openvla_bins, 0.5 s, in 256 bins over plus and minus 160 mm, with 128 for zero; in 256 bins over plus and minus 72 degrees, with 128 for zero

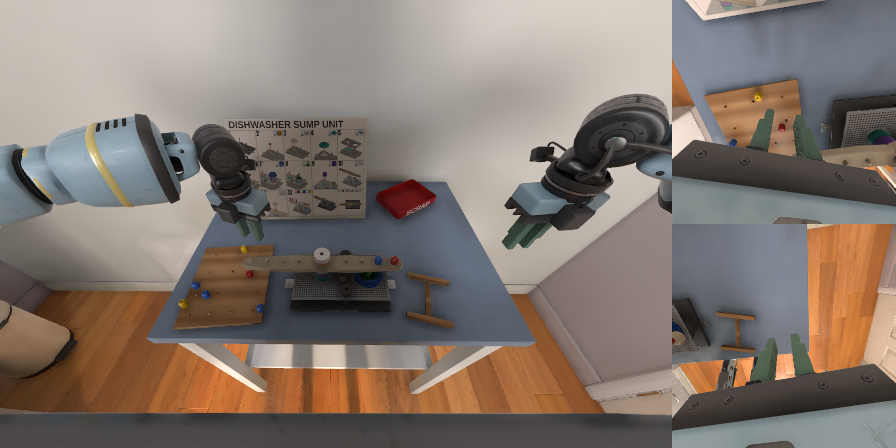R 342 32 421, 0 70 72, 99 -8 8, 21. L -198 22 527, 0 70 72, 94 24 -23, 28. Base. Head 0 46. Camera 488, 0 -69 -72

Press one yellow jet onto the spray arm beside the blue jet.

128 128 128 128 128 128 48 96 140 154 128 128 128 65 128 128 128 128 128
